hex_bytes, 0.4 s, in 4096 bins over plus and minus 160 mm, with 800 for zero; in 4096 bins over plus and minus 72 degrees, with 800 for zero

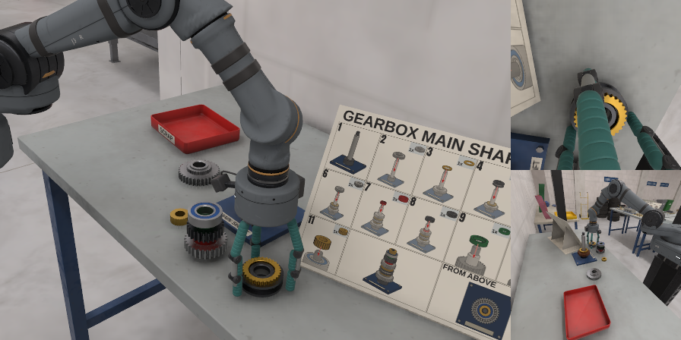R 42 599 684, 1 100 -1, 19 -1 -98, 89. Camera 614, 3 49 87, 100 -5 0

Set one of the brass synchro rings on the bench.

8028057AB8008008004D1
